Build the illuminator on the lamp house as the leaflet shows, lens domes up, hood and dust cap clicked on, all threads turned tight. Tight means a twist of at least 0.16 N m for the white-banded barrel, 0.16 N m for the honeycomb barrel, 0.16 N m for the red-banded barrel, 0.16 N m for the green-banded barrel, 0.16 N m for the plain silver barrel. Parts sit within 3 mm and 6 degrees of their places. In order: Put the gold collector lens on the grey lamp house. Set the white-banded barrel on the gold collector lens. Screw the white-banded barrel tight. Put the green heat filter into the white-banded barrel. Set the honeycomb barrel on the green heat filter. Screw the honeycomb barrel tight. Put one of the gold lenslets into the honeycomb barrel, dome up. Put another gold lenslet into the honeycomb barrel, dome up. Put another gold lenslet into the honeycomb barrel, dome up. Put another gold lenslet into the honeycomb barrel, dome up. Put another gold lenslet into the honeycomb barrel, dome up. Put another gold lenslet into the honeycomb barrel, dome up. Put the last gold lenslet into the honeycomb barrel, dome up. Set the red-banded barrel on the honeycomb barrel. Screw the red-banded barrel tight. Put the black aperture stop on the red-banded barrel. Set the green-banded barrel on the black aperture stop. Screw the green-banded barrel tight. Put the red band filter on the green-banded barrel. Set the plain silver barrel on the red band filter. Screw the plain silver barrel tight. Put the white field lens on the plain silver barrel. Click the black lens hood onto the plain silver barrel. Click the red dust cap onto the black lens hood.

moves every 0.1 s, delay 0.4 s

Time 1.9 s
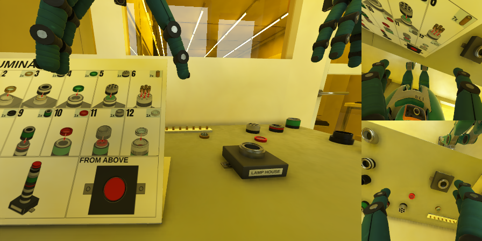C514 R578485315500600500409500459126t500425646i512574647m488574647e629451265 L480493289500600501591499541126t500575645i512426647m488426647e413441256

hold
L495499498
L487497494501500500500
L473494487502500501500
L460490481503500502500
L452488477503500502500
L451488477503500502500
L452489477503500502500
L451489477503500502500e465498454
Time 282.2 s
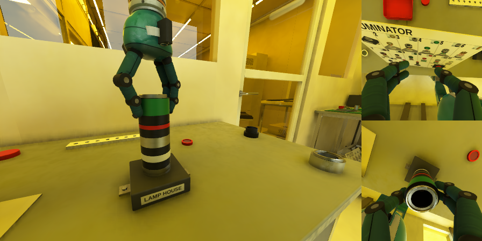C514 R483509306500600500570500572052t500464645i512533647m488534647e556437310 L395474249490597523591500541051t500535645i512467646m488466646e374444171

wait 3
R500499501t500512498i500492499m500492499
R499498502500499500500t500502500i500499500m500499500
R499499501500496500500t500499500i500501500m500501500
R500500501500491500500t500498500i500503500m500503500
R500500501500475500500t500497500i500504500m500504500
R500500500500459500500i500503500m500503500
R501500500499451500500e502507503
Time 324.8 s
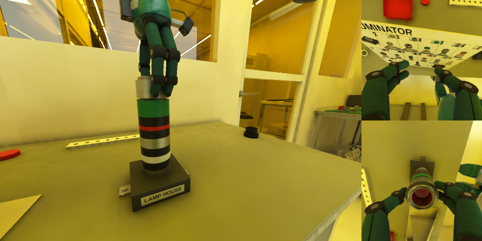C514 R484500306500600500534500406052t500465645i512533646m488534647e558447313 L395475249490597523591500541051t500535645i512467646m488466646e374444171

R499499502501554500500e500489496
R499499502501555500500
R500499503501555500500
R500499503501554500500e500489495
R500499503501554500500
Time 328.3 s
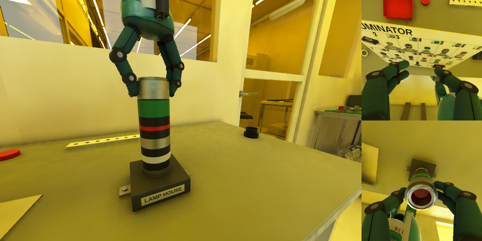C514 R483500306499600500574501567054t500462646i512532646m488533647e556423302 L395475249490597523591500541051t500535645i512467646m488466646e375444171

R499500501500447500500t500499500e500511507
R499500501500446500500
R500500499500446500500i500502500m500502500
R501500500500446500500t500501500e502510506
R500500500500446499500i500502500
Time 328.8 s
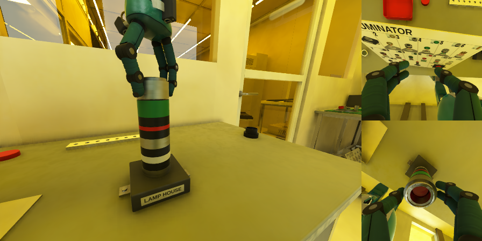C514 R484500306500600500523500597061t500459646i512536646m488537647e557428304 L395475249490597523591500541051t500535645i512467646m488466646e374444171

R499500500500446500500
R500501500499446499500t500501500e502509505
R500500500499446499500
R500500499500446500500
R500500500500445500500e501509504
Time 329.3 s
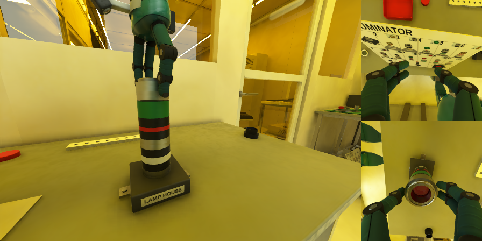C514 R484501306500600500428499569062t500459646i512538646m488539647e558434308 L395475249490597523591500541051t500535645i512467646m488466646e374444171

R500500501500446500500
R499500500499446500500
R500501500499445499500e498509504
R500500500500445500500
R500499499500446500500
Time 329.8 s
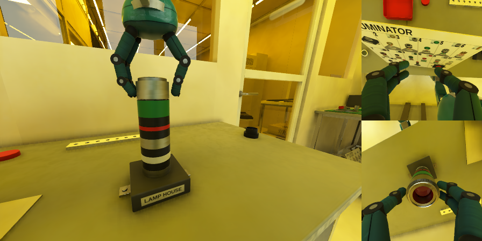C514 R484500306499600500404499473062t500460646i512538646m488539647e558439310 L395475249490597523591500541051t500535645i512467646m488466646e375444171

R500500500500446500500e499508503
R500500500500446500500
R500500500500446500500
R500501500500446500500e499509503
R500501500500445500500
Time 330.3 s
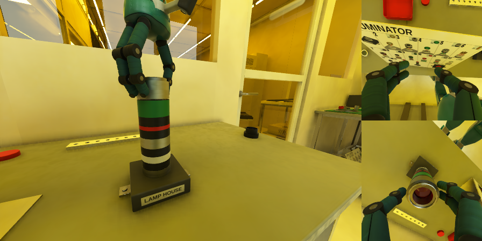C514 R484500306500600500475500403062t500460646i512538646m488539647e558444313 L395475249490597523591500541051t500535645i512467646m488466646e374444171

R500500500500445500500e498507502
R500500500500450499500
R500500500500469500500
R500500500500489500500
hold
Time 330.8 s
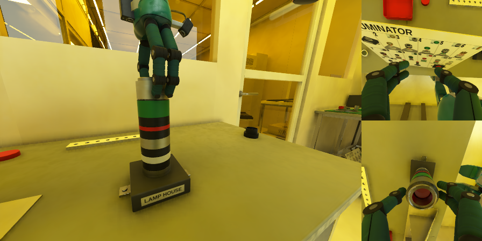C514 R484500306500600500571500430062t500460646i512538646m488539647e557450314 L395475249490597523591500541051t500535645i512467646m488466646e374444171

hold
Rt500504500i500496501m500496500
Rt500505500i500495501m500495500
R500500500500501500500t500505500i500495500
R500500500500502500500t500501500i500495500m500494500
R500500500500504500500t500504499i500497499m500497499
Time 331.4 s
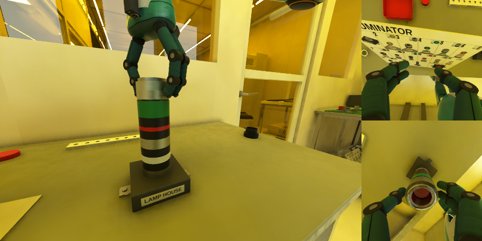C514 R484500306500600500588500452061t500460646i512538646m488538647e557451315 L395475249490597523591500541051t500535645i512467646m488466646e374444171

R500500500500509500500t500511498i500493499m500492499
R500500500500527500500t500518496i500489497m500488497e500493498
R500500500500545500500t500519496i500487497m500486497
R500500500500552500500t500519496i500486497m500484497
R500500500501554500500i500486497e501491497
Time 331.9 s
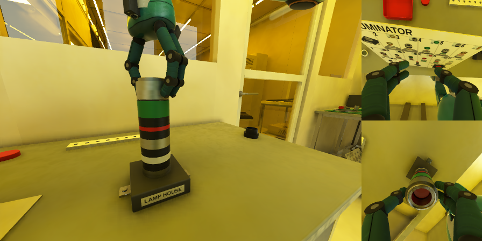C514 R484500306500600500584500446054t500463645i512533647m488535647e557451315 L395475249490597523591500541051t500535645i512467646m488466646e374444171

R500500500501554500500
R499499500500555501500
R499500501500555501500e500489496
R500500501501555500500
R499499502501554500500
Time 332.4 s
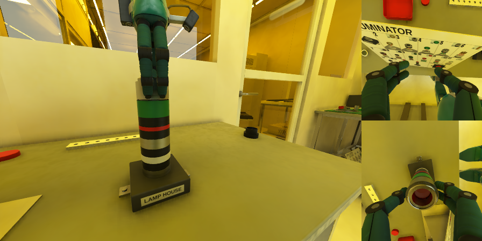C514 R484501306500600500505500400052t500465645i512533646m488535647e558446313 L395475249490597523591500541051t500535645i512467646m488466646e374444171

R499499502500555500500e500490496
R500499502500555500500
R500499503501555500500
R500499503501555500500e500489495
R500499503501555500500
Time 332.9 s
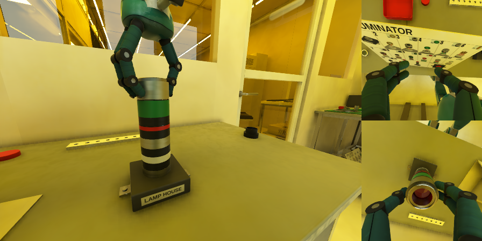C514 R484500306500600499416500446052t500465645i512533646m488535647e558441311 L395475249490597523591500541051t500535645i512467646m488466646e374444171

R501499503501555500500
R501499504501555500500e501489495
R502499504501554500500e500487494
R502499503500554500500e500488494
R502499503500555500500
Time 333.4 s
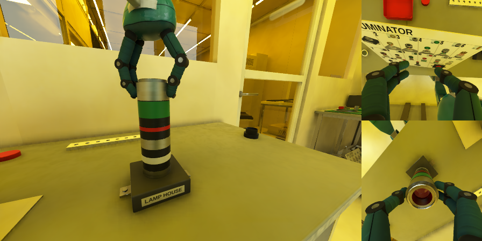C514 R483501305500600500407500536052t500465645i512533646m488535647e558437309 L395475249490597523591500541051t500535645i512467646m488466646e375444171

R503499503501555500500
R503499502501554500500e499489493
R503499502500555500500
R503499502500555500500e499486491
R503499501501551499500
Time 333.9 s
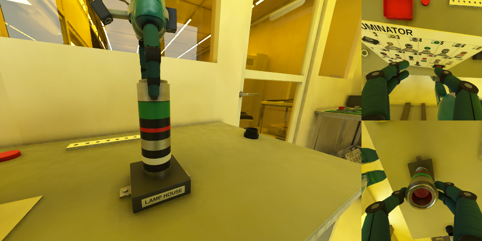C514 R483501306499600500484500599052t500465646i512533646m488534647e557431306 L395475249490597523591500541051t500535645i512467646m488466646e375444171

R503499501501531499500
R503499501500511500500
hold
R502499500
R501500500500500500500
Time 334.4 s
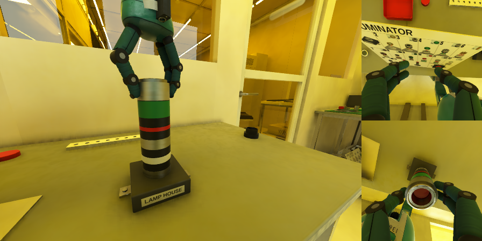C514 R483501306499600500574500568052t500464646i512532646m488533647e556424302 L395475249490597523591500541051t500535645i512467646m488466646e375444171

hold
hold
hold
R500500500500500500500
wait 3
Rt500519495i500489498m500487497
Rt500509498i500495499m500493499
Rt500499500i500501500m500500501
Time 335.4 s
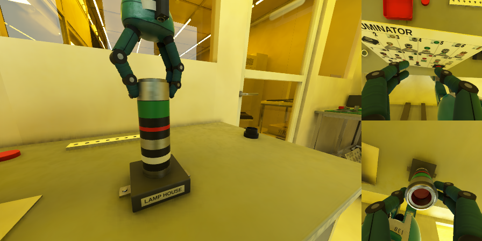C514 R483501306499600500574501567053t500463646i512533646m488534647e556424302 L395475249490597523591500541051t500535645i512467646m488466646e375444171

Rt500498500i500501500m500501500
Rt500497500i500503500m500503500
Rt500497500i500504500m500504500
Rt500495500i500507500m500506500
Rt500497500m500504500
Rt500499500
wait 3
R501494500500500499500 L493501497500497499500t500502500i500497500m500498500
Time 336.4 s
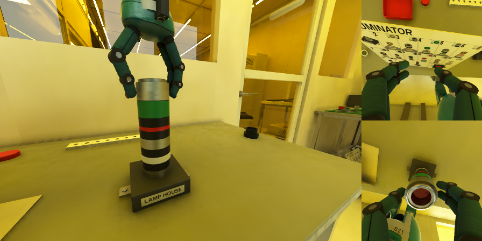C514 R483501306499600500575501566065t500458646i512540646m488540647e556424302 L395475249490597523591500541051t500535645i512467646m488466646e374444171

R502487500 L483502494500494498500
R501479500 L471504489499491497500
R502474500501497500500 L462506486499487497500
R509475501502485500500 L458509485499485496500
R518480502502472500500 L457511484498485496500
R524486503502466499500e526500497 L459512485498485497500
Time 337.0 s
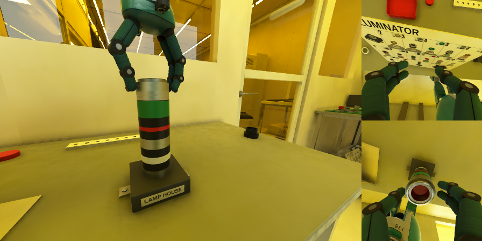C514 R484497306499600500575501566065t500458646i512540646m488540647e556423301 L390476247491597522589498546054t500536645i512465646m488465646e375445168

R527489503503465499500e528502497 L460512485499485497500
R527490503503464499500e530506498 L459514485499485497500
R527492503503464499500e530507497 L459516485498485498500
R527493503503465498500 L460518486498485498500
R528492504504465498500 L461518486499485498500
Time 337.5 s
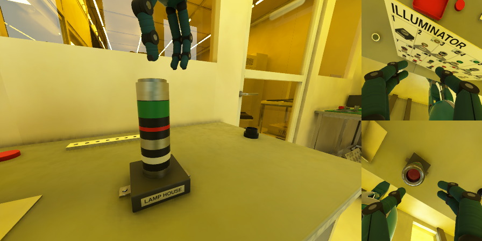C514 R492486307499600504540497591065t500458646i512540646m488540647e565422299 L367481238493598517572493569055t500537645i512464646m488464646e376449159

R528494504504465497500 L462520485498485498500
R528494504504465497500 L462521486498485498500
R528494504504465497500 L463523487498485498500
R528494503504465496500 L464524487498485498500
R528494503504465496500e525508488 L465526487498485498500
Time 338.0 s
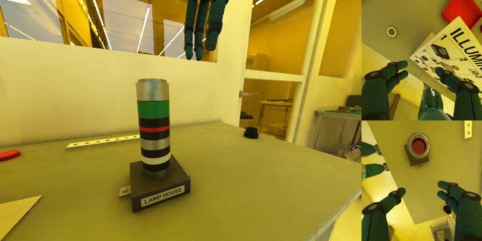C514 R509481310496599510467489594065t500458646i512540646m488540647e585427297 L343492229495599512546492588055t500537645i512464646m488464646e377450157

R528494503504465495500 L466528488498486499500
R528494503504465495500 L467530488498485499500
R528495504504466495500 L470532489498485499500
R528495504505466494500 L472534490498485500500
R528495504505465494500 L475536491497485500500
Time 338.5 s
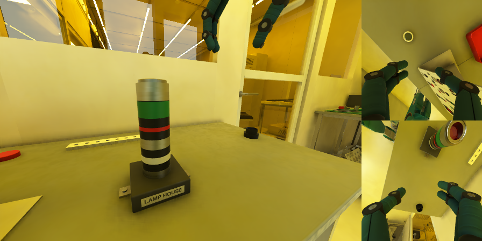C514 R525478312494599516415487551065t500458646i512540646m488540647e600433291 L323506222498600507519494598055t500537645i512464646m488464646e375451163

R528495504505465494500 L479539492497485499500
R527495503505467494500 L484540494498486499500e493512525
R521496502504474495500 L490532496499489500500e495508518
R514498502503483496500 L496520499499493501500
R506498501502492498500 L499510499499496500500
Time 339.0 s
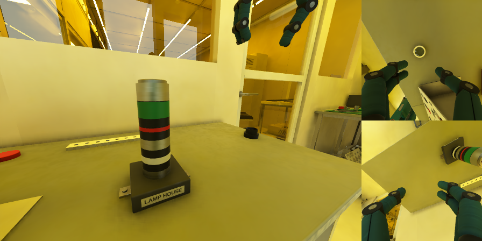C514 R540475314492598521401494487065t500458646i512540646m488540647e613440283 L308526216500600502490498599055t500537645i512464646m488464646e370456175

hold
R500500500
hold
hold
hold
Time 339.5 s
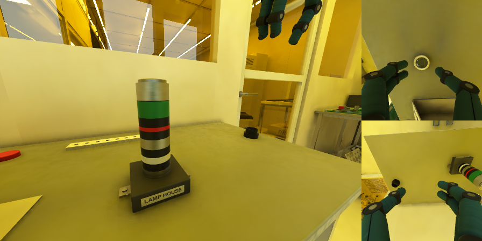C514 R547474315491597523408501460065t500458646i512540646m488540647e618443279 L305536215500600500477500597055t500537645i512464646m488464646e369459181

L501508501
L501517501
L501520501
L501518500
L500514500501500501500
L500510500
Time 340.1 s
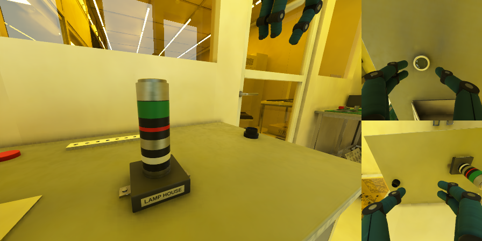C514 R547474315491597523408501460065t500458646i512540646m488540647e618443279 L306540215500600500477500597055t500537645i512464646m488464646e368460182

L500507500
L500505500
L500503501
hold
hold
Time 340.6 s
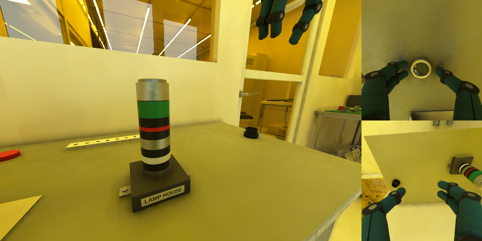C514 R547474315491597523408501460065t500458646i512540646m488540647e618443279 L306547216500600500477500597055t500537645i512464646m488464646e368462183

L500500500t500496500i500504500m500504500
Lt500488500i500512500m500512500
hold
Lt500499500i500501500m500501500
L500500500t500496499i500503499m500503499
Lt500493498i500505499m500505499
Lt500491498i500507499m500507499
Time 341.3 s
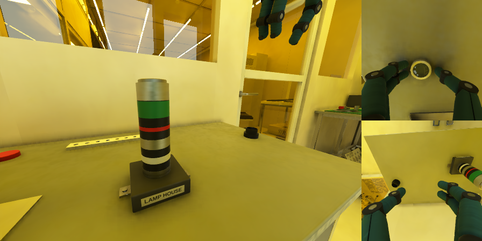C514 R547474315491597523408501460065t500458646i512540646m488540647e618443279 L306547216500600500477500597044t500530645i512470646m488470646e368463183

hold
L500498500t500492498i500506499m500506499
L500491500500501500500
L501480501500503500500i500507499
L503465502500506500500
L506453503500510500500
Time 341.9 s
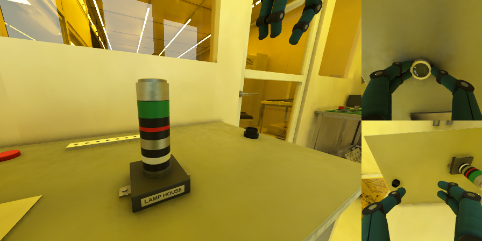C514 R547474315491597523408501460065t500458646i512540646m488540647e618443279 L306547216500600500477499597037t500527645i512473646m488473646e368462183

L510449505500512499500
L514450507500512499500
L519453509500512500500
L524455511499512500500
R500500500 L529459514499512499500
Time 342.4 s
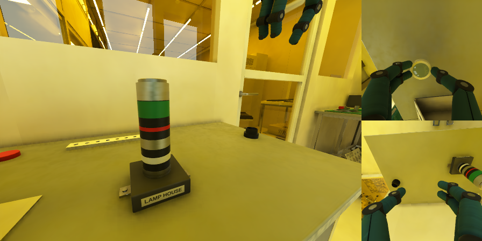C514 R547474315491597523408501460065t500458646i512540646m488540647e618443279 L308530217499600501489499599036t500527645i512473646m488473646e370455176

L533463516500512499500
L536466517500512499500
L539469518500512499500
L540473519500512499500
L542475520500512499500
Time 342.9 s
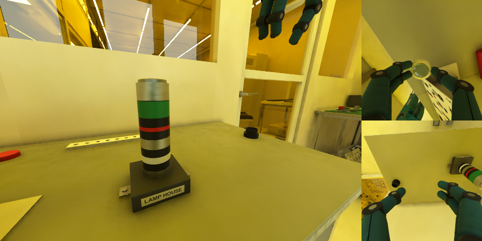C514 R547474315491597523408501460065t500458646i512540646m488540647e618443279 L319507222499600500510500599036t500527645i512473646m488473646e372451170

L544478521500512499500
L545481521500512499500
L545484521500512499500
L545485521500512499500
L546487522500512499500e500491516
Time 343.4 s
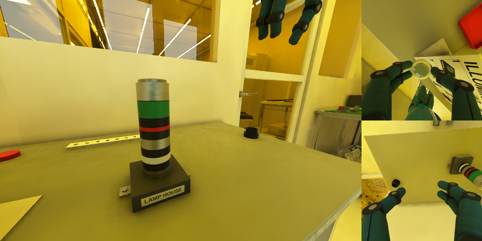C514 R547474315491597523408501460065t500458646i512540646m488540647e618443279 L341490232499600501533500594036t500527645i512473646m488473646e374449167

L547489522500512499500
L547490522500512499500
L547492522499512499500
L547493522500512499500
L548494522500513499500e504487529
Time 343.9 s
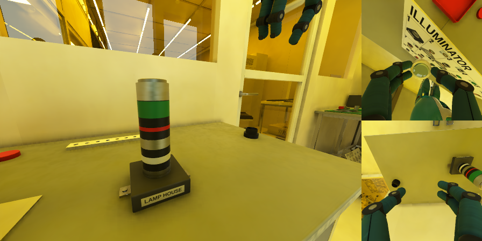C514 R547474315491597523408501460065t500458646i512540646m488540647e618443279 L369480245500600501556500583036t500527645i512473646m488473646e373445175

L548495522500512500500
L548496522500512500500
L547497522501512499500
L547498522501512499500
L548499522500512499500e514487536
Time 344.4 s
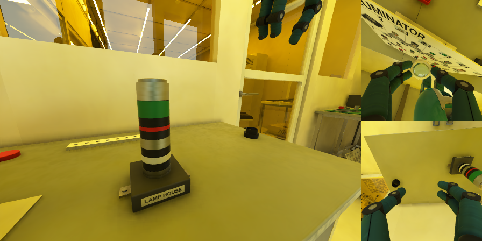C514 R547473315491597523408501460065t500458646i512540646m488540647e618443279 L395476257500600500574500567036t500527645i512473646m488473646e375438191

L548500522500512499500e518487538
L548501522500512500500e520489538
L547502522500512500500
L548501522501512499500
L548503521500512499500
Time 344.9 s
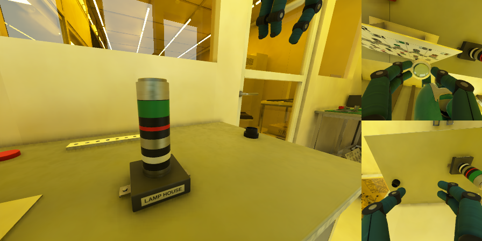C514 R547473315491597523408501460065t500458646i512540646m488540647e618443279 L422475269500600500588500548036t500527645i512473646m488473646e382432212

L547504522500512500500e531496537
L547505522501512500500e533496534
L547505522501512499500e535499533
L548505522501512499500e537501532
L547508521500512500500e539504530
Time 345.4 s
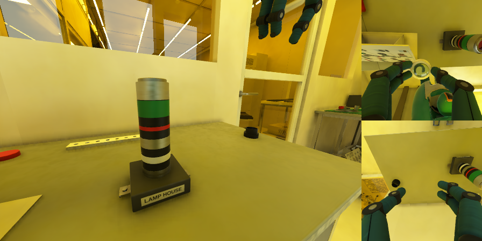C514 R547473315491597523408501460065t500458646i512540646m488540647e618443279 L446476280500600499596500529036t500527645i512473646m488473646e393429230

L545507520500512500500e540504526
L535506516500509499500e530505518
L523503510501506499500
L511501505
hold
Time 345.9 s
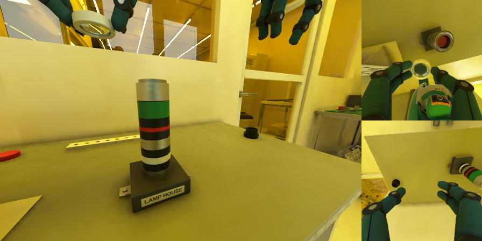C514 R547474315491597523408501460065t500458646i512540646m488540647e618443279 L475480294500600499600500503036t500527645i512473646m488473646e418430251

hold
hold
hold
L500503507
L499507515
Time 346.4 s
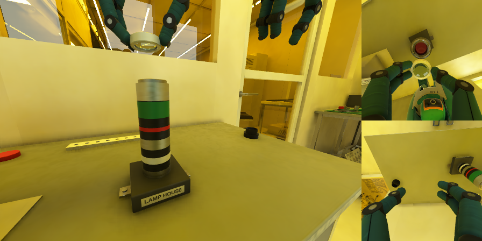C514 R547474315491597523408501460065t500458646i512540646m488540647e618443279 L484481298500600500600500496036t500527645i512473646m488473646e424431254

L499511517
L500513515
L500516511
L500517507
L500514503
